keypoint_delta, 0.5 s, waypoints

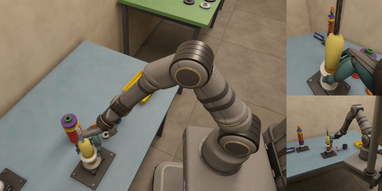R -173 722 284, -7 80 -59, -99 0 11, 39, tips 13 3 105, 13 72 105, 6 37 53. Base. Camera 852, 3 80 60, 100 -4 0

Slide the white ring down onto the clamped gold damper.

R500558500484500502514500499t500514500i501487499m500500500 B500500500
